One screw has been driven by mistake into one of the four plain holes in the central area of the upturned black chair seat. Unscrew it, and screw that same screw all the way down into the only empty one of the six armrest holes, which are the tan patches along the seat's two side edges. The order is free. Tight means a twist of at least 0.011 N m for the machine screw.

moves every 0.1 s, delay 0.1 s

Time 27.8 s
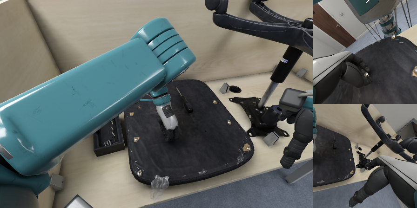C544 R562560290500600500552500586096t515488623i521606624m504606625e612517231 L511624337499600500445500583017t515468624i525436626m506437626e501529309

L511500491
L498500484
L486500486
L483500497
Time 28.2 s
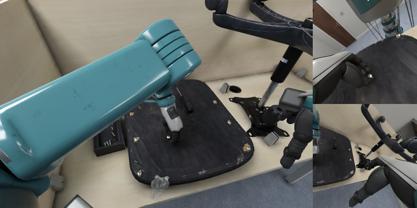C544 R562560290500600500552500586096t515488623i521606624m504606625e612517231 L511624333499600501445499583019t514472625i524438625m506438625e503527306

L488500508
L502500515
L515500515
L517500504
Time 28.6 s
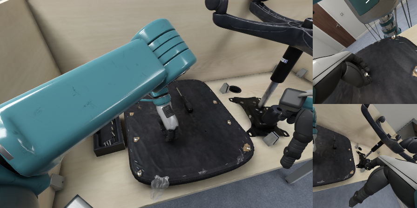C544 R562560290500600500552500586096t515488623i521606624m504606625e612517231 L511624337499600500445500583017t515468624i525436626m506437626e501529309

L511500491
L498499484
L486499486
L483500497
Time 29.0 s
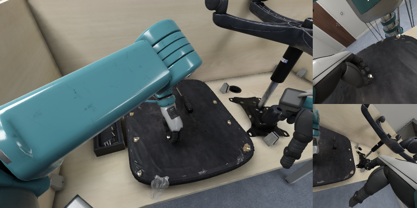C544 R562560290500600500552500586096t515488623i521606624m504606625e612517231 L511623333499600501445499583019t514472625i524438625m506438625e503527306

L488500508e491500510
L502500516e490505512
L516500515
L517500503
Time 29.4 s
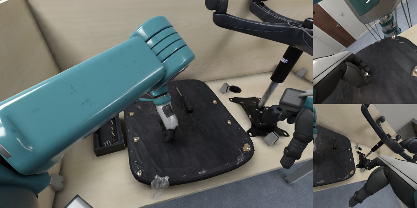C544 R562560290500600500552500586096t515488623i521606624m504606625e612517231 L511624337499600500445500583017t515468624i525435626m506437626e500528309

L511500490
L498500484
L486500487
L482500497
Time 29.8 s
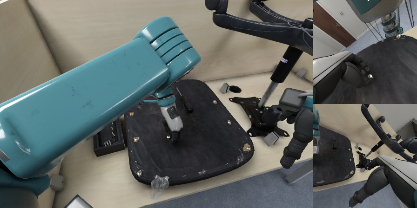C544 R562560290500600500552500586096t515488623i521606624m504606625e612517231 L511623333499600501445499583019t513472625i524438625m506438625e502526306

L487500508
L502500516
L516501515
L518500503
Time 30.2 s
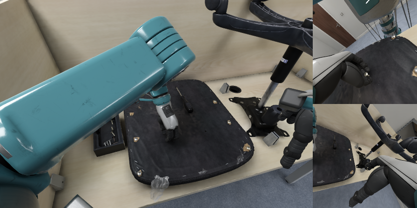C544 R562560290500600500552500586096t515488623i521606624m504606625e612517231 L511624337499600500445500583017t515468624i525435626m506437626e500529309

L512500491
L498500484
L486499486
L482499497
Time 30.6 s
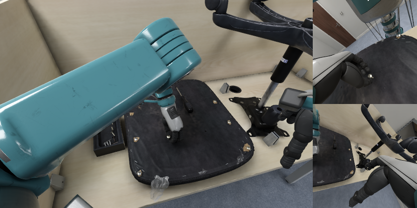C544 R562560290500600500552500586096t515488623i521606624m504606625e612517231 L511623333499600501445499583019t513472625i524438625m506438625e502526306

L487500508
L502500516
L516501515
L517500503
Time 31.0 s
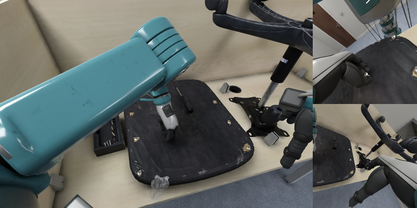C544 R562560290500600500552500586096t515488623i521606624m504606625e612517231 L511623337499600500445500583017t515468624i525435626m506437626e501529309

L512500492
L507500490
hold
hold
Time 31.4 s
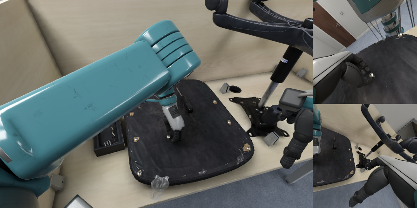C544 R562560290500600500552500586096t515488623i521606624m504606625e612517231 L515623335499600500445499583016t515469624i524438625m506438625e503528306

hold
hold
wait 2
L491500494
L483499490
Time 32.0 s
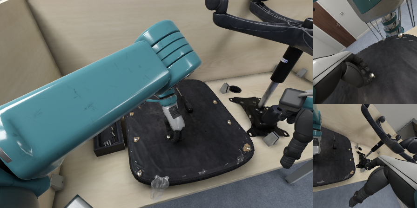C544 R562560290500600500552500586096t515488623i521606624m504606625e612517231 L513623334500600500445499583017t513470624i524438625m506438625e503527306

L481499497
L487500508
L502501516
L516501515
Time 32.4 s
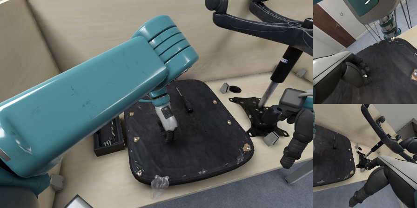C544 R562560290500600500552500586096t515488623i521606624m504606625e612517231 L509623336500600500445500583017t515469624i524438625m506435626e501528308

L517499504
L511499490
L498499484
L486500486
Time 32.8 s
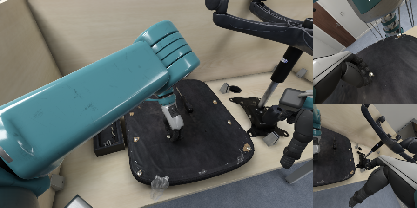C544 R562560290500600500552500586096t515488623i521606624m504606625e612517231 L513623334499600501445499583017t513470625i524438625m506438625e503527306

L482500497
L487500508e491500510
L502500516e490505512
L516501515
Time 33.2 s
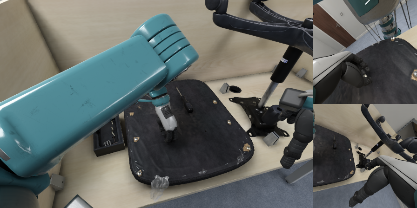C544 R562560290500600500552500586096t515488623i521606624m504606625e612517231 L509623336500600500445500583017t515469624i524438625m506435626e500527309

L518500503
L512500491
L498500484
L486499486
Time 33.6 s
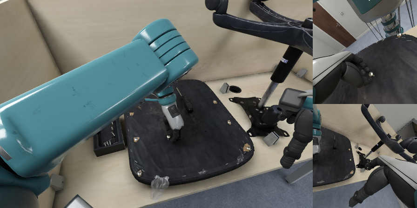C544 R562560290500600500552500586096t515488623i521606624m504606625e612517231 L513623334499600501445499583017t513470625i524438625m506438625e502527307

L482499497
L487500508
L502500516
L515501515
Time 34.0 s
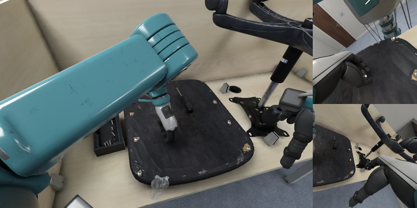C544 R562560290500600500552500586096t515488623i521606624m504606625e612517231 L509623336500600500445500583017t515469624i524438625m506435626e501527308

L517500503
L512500491
L498500484
L486500486
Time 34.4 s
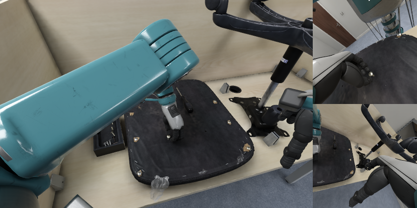C544 R562560290500600500552500586096t515488623i521606624m504606625e612517231 L513623334499600501445499583017t514470625i524438625m506438625e502527306

L483500497
L488500508
L502500516
L515500515
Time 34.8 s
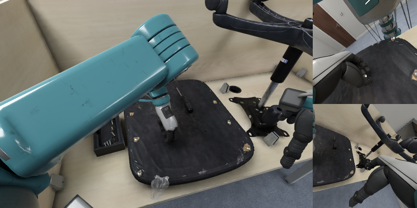C544 R562560290500600500552500586096t515488623i521606624m504606625e612517231 L509623336500600500445500583017t515469624i524438625m506435626e501527308

L517500503
L511500491
L498499484
L486499486
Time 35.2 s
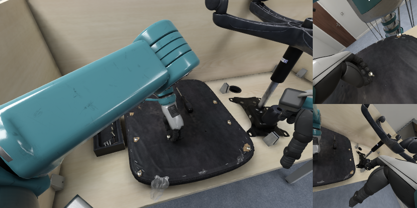C544 R562560290500600500552500586096t515488623i521606624m504606625e612517231 L513623334499600501445499583017t514470625i524438625m506438625e503527306

L483500497
L487500508
L502500516
L516501515
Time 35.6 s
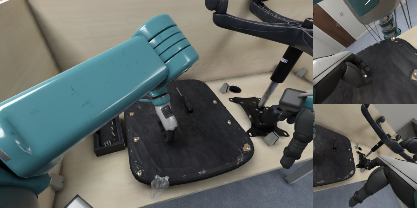C544 R562560290500600500552500586096t515488623i521606624m504606625e612517231 L509623336500600500445500583017t515469624i524438625m506435626e501527308

L517500504
L511499490
L498499484
L486500486
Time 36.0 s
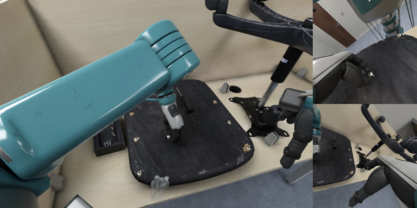C544 R562560290500600500552500586096t515488623i521606624m504606625e612517231 L513623334499600501445499583017t514470625i524438625m506438625e503527306

L482500497
L487500508e491500510
L502500516e490505512
L516501515
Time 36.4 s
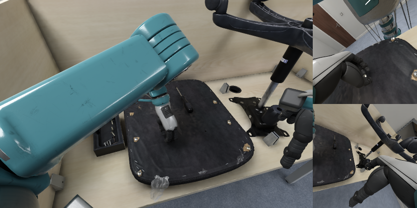C544 R562560290500600500552500586096t515488623i521606624m504606625e612517231 L509623336500600500445500583017t515469624i524438625m506435626e500527309

L518500503
L513499491
L507500490
hold
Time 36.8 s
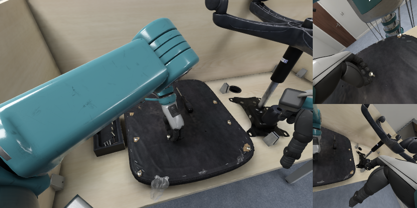C544 R562560290500600500552500586096t515488623i521606624m504606625e612517231 L515623335499600500445499583016t515469624i524438625m506438625e502527307

hold
hold
hold
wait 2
L491500494
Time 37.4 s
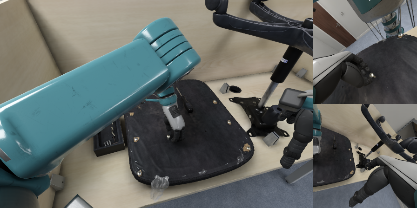C544 R562560290500600500552500586096t515488623i521606624m504606625e612517231 L515623335499600500445500583016t515469624i524438625m506438625e502527307

L483499490
L481499497
L487500508
L502501516
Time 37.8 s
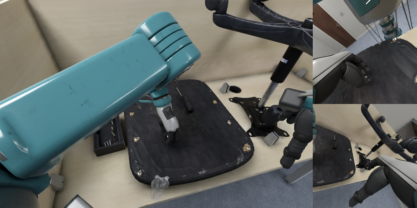C544 R562560290500600500552500586096t515488623i521606624m504606625e612517231 L508623335500600500445500583016t515469624i524438625m506437626e501526308

L516501515
L518500503
L512499490
L498499484
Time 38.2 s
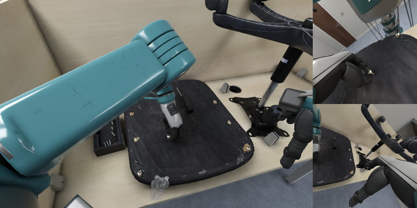C544 R562560290500600500552500586096t515488623i521606624m504606625e612517231 L514623336499600500445499583016t515468624i524438625m506438625e502528307

L486499486
L482500497
L487500508
L502500516
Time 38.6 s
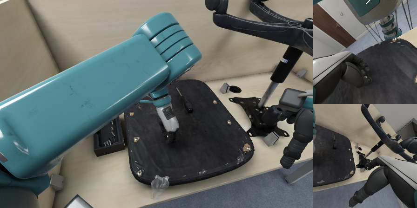C544 R562560290500600500552500586096t515488623i521606624m504606625e612517231 L508623335500600500445500583016t515469624i524438625m506437626e501526307

L516501515
L517500503
L511499490
L498500484
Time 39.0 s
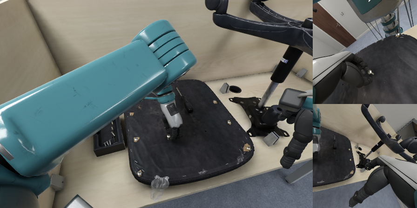C544 R562560290500600500552500586096t515488623i521606624m504606625e612517231 L514623336499600500445500583016t515468624i524438625m506438625e502528307

L486500487
L483500497
L487500508
L502500516
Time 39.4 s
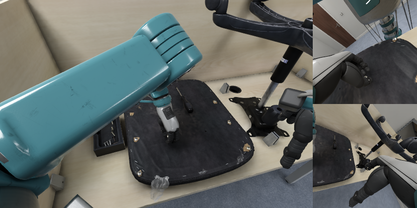C544 R562560290500600500552500586096t515488623i521606624m504606625e612517231 L508622335500600500445500583016t515469624i524438625m506437626e502526307

L516500515
L517500503
L512500491
L506500490
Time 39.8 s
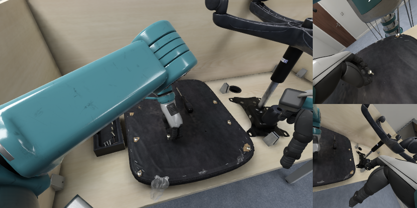C544 R562560290500600500552500586096t515488623i521606624m504606625e612517231 L514623336499600500445500583016t515468624i524438625m506438625e502528307

hold
L501500499
hold
hold
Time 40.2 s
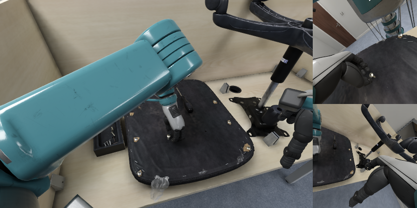C544 R562560290500600500552500586096t515488623i521606624m504606625e612517231 L515623335499600500445499583016t515469624i524438625m506438625e503528306

hold
hold
Lt500501501i500498501
Lt500510502i499487503m499507494
Lt500524502i497473502m499518476
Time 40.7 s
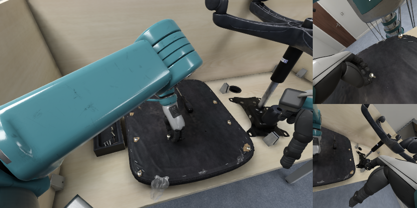C544 R562560290500600500552500586096t515488623i521606624m504606625e612517231 L515623335499600500445500583018t515470625i524436626m506438625e503528306

Lt500536499i494466499m500519459
Lt500533497i495470496m501508462
Li494483496m501502477
hold
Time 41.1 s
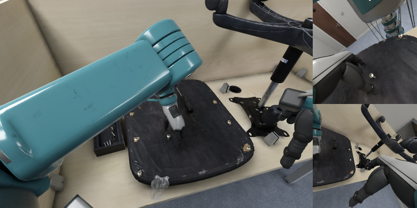C544 R562560290500600500552500586096t515488623i521606624m504606625e612517231 L515623335499600500445500583064t515507625i519398625m506457582e503528306

Lm500500495
hold
L497500501499500499500t500491501i499505501
L491500502496500497500t501485501i500511501
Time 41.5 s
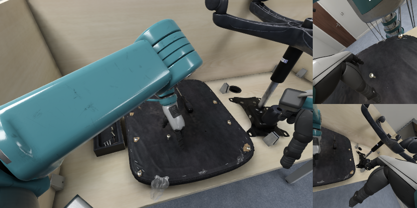C544 R562560290500600500552500586096t515488623i521606624m504606625e612517231 L515623335500600500445500583070t515511623i515395624m506457575e502528306

L490500502496510497500t500486499i500513501
L495500501497527499500t500489493i500513494e496513506
L500500499499538500500t500489486i500513487e501515501
L501500499500542500500t501489484i501512483
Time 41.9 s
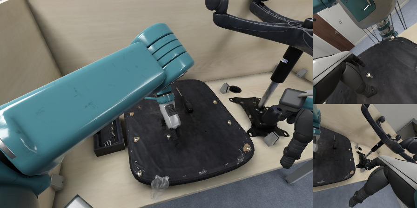C544 R562560290500600500552500586096t515488623i521606624m504606625e612517231 L512622335502600495468505594043t515493620i515413622m506457575e501532309

L500500499500543500500t501490488i501510488e507514494
L500500499500543500500t501488495i501510495
L500500499500533500500t501490498i501510499
L500501499500516501500t501489500i501511500
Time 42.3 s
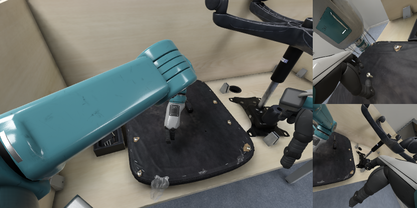C544 R562560290500600500552500586096t515488623i521606624m504606625e612517231 L512622335499600495529506596022t517479607i517428608m506457575e504537306

L500500500t501493500i501505500
L500500500500500500500i501504500
Lt499505499i500503499
Lt499504499i500506498m500500498
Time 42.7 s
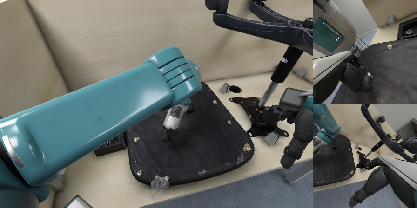C544 R562560290500600500552500586096t515488623i521606624m504606625e612517231 L512622335498600495536506593009t518470607i518435608m506457575e505538305

Lt500499500i500501500m500499500
Lt501497500
Lt501496500m500500501
Lt500499499i500502499m500500499
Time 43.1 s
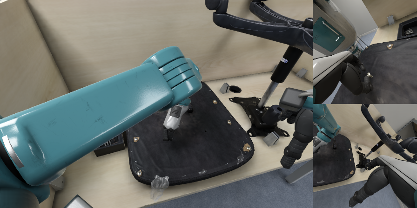C544 R562560290500600500552500586096t515488623i521606624m504606625e612517231 L512622335498600495536506593009t518471606i518437608m506456574e505538305

L500501500t500499500i500499500m500501500
L500502500i500499500m500500501
L500503500m500500501
L500503500
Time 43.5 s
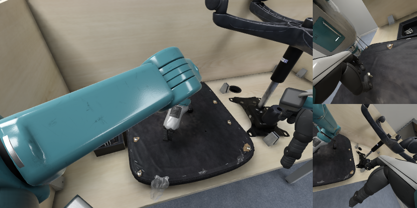C544 R562560290500600500552500586096t515488623i521606624m504606625e612517231 L512623335498600495536506593008t518470606i518437607m506457575e504538305

L500503500
L500503500
L500503500
hold
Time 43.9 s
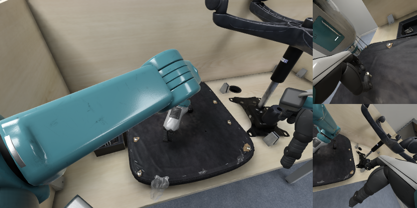C544 R562560290500600500552500586096t515488623i521606624m504606625e612517231 L512624335498600495536506593008t518470606i518437607m506457575e504539305

L500501500
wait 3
L500501500t500495500i500505500
L500502501501500500500
Li500505500
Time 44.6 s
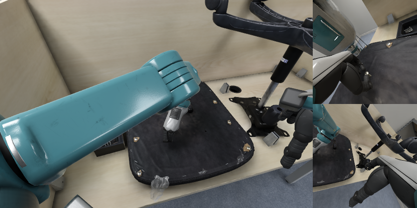C544 R562560290500600500552500586096t515488623i521606624m504606625e612517231 L512625335498600495536505593003t518466606i518440608m506457574e504540306

L500500500500496500500i501505500
L500499500500478499500t500499500i501505500
L500499501500458499500t500498500i500500499
L500499502500448500500t500501499i500501499
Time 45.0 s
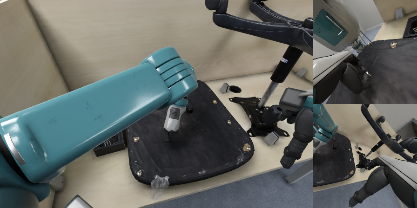C544 R562560290500600500552500586096t515488623i521606624m504606625e612517231 L512625335500600495506505600000t517465607i519443608m506457574e502537308

L499499502500445500500t500499498i500503498m500500498
L499498501500445500500i501504498m500500497
L499497502500446499500t501497498i501505498m500500497
L499497502500446499500t501495498i501506498m500500497e505481491
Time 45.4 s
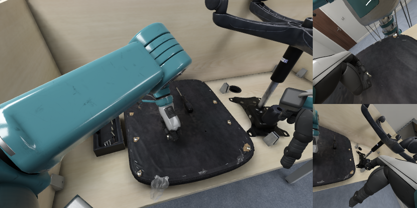C544 R562560290500600500552500586096t515488623i521606624m504606625e612517231 L512625335504600497432505573001t517466606i519443608m506457572e499528309

L498497501500449500500m500500497e509485487
L497497501500468500500i501506497m500500497
L498497500500488500500t500494497m500500497
hold
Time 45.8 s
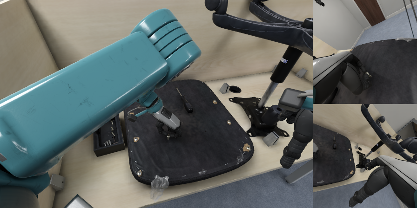C544 R562560290500600500552500586096t515488623i521606624m504606625e612517231 L512625336505600498406506532000t518465607i519444609m506456568e502524306

Lm500500497
hold
Lm500500497
L499498500t501496497i501505497
L499499500t500499499i500502499m500500501
L499500500t500501500i500499500
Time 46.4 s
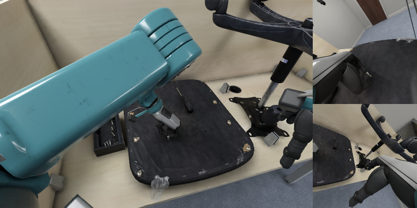C544 R562560290500600500552500586096t515488623i521606624m504606625e612517231 L512625336505600498405505532000t518465607i519444609m506456564e502524306

L499501500t500502500i500498500
L499501500500504500500t500503500i500497500
L500501499500523500500t500503500i500497500e497507505
L501501499500543500500t500505501i499494500m500500504e494513509
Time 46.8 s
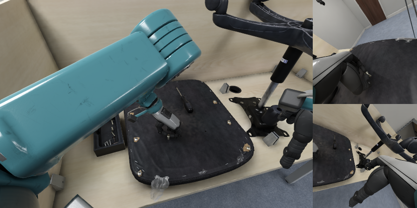C544 R562560290500600500552500586096t515488623i521606624m504606625e612517231 L512625336505600498408505538003t518467607i518441609m506456566e501526307

L501501499500553500500t500502499i499495499m500500506e495517508
L501500499500554500500i499497499m500500506e498520505
L500500499500554501500m500500504e501520501
L500500499501554501500
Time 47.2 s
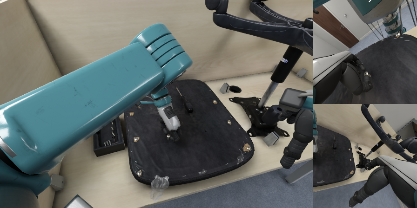C544 R562560290500600500552500586096t515488623i521606624m504606625e612517231 L512625335503600495460505591008t518470607i518436608m506457572e500533310

L500500499500554500500m500500502e508518492
L500500499500550500500
L500500499500531501500
L500500499500512501500t500497500i500503500
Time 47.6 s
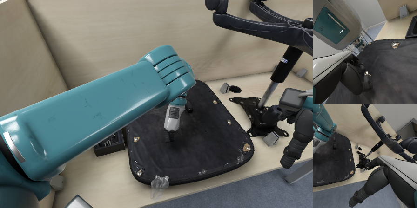C544 R562560290500600500552500586096t515488623i521606624m504606625e612517231 L512625335499600495532505595008t518470606i518436608m506457574e504540306

Lt500495500i501505500
Li501505500
Li501505500
Li500505500
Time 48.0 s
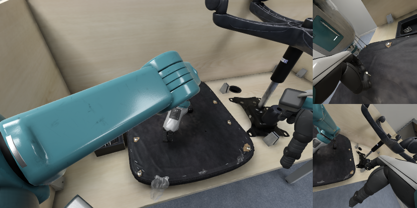C544 R562560290500600500552500586096t515488623i521606624m504606625e612517231 L512625335498600495537505593002t518465606i518441608m506457574e504540306

Lt500499500i500505500
Lt500502500i500501499
Lt501499498i501503497m500500498
Lm500500497
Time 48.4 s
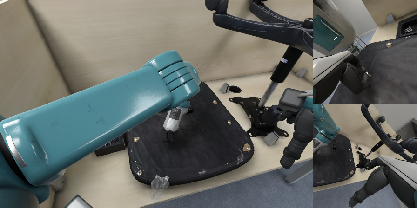C544 R562560290500600500552500586096t515488623i521606624m504606625e612517231 L512625335498600495536505593001t518466607i518443608m506457574e504540306

Lt500497498i501505497m500500497
L500500501500496500500t500496499i501506498m500500497
L500499502500477500500m500500497
L500499502500457500500t500496498m500500497
